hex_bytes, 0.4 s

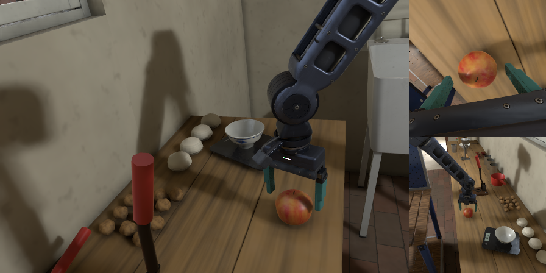R 125 450 532, 0 100 0, -76 0 65, 100. Camera 1318, -7 47 88, 99 15 0

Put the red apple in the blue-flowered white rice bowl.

8007FB83980080080017F
